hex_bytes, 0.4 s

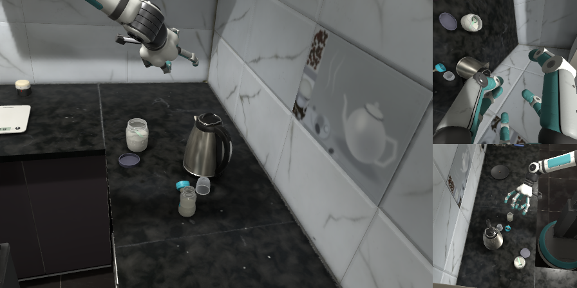R -92 381 990, 14 61 78, 83 -50 24, 78, tips 0 -19 146, 73 -24 147, 26 35 147, -47 64 146, -12 -4 147. Camera 854, 7 55 83, 99 -12 0

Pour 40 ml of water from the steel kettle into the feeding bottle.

7E08317F57D780587580F800800800800800800800800800800800800800800800
